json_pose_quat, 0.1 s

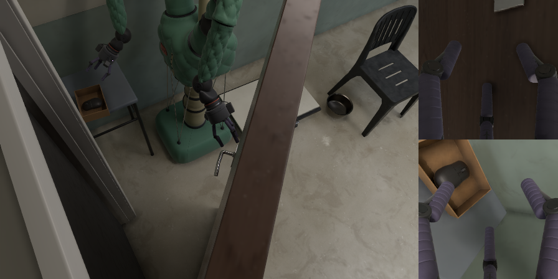R 545 -73 955, 76 5 -65, 64 5 76, 83. L 218 655 1154, -11 80 -59, -82 -41 -40, 71. Camera 634 1074 2230, -28 -38 -88, -86 50 6
{"right": {"position": [0.545, -0.073, 0.955], "rotation": [0.288, 0.619, 0.663, 0.307], "gripper": 0.083}, "left": {"position": [0.218, 0.655, 1.154], "rotation": [0.376, -0.800, 0.393, 0.253], "gripper": 0.071}}

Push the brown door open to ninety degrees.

{"left": {"position": [0.173, 0.697, 1.156], "rotation": [0.383, -0.796, 0.394, 0.254]}}
